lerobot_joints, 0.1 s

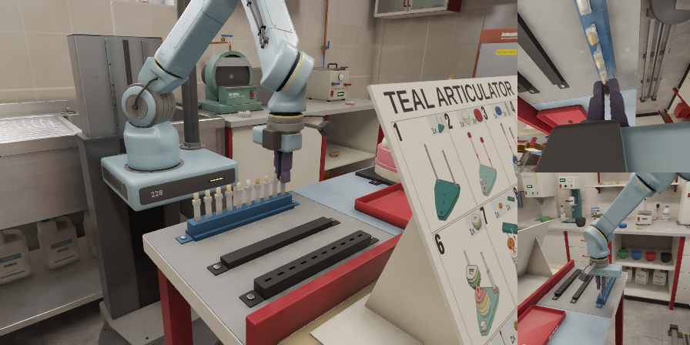R joints -36 37 -38 109 18 52 58, 534 77 69, 0 0 -100, -100 1 0, 7. Torso joints 531. Base. Camera 997 -348 283, -75 58 -32, 61 79 1
{"j1.pos": -36.2, "j2.pos": 36.8, "j3.pos": -37.6, "j4.pos": 109.2, "j5.pos": 17.8, "j6.pos": 51.9, "j7.pos": 57.6, "grip.pos": 10, "t1.pos": 531.2, "forward.pos": 0.0, "left.pos": 0.0, "turn_left.pos": 0.0}

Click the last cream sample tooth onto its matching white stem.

{"j1.pos": -35.9, "j2.pos": 37.4, "j3.pos": -37.2, "j4.pos": 109.4, "j5.pos": 18.5, "j6.pos": 51.2, "j7.pos": 57.5, "grip.pos": 1, "t1.pos": 531.1, "forward.pos": 0.0, "left.pos": 0.0, "turn_left.pos": 0.0}
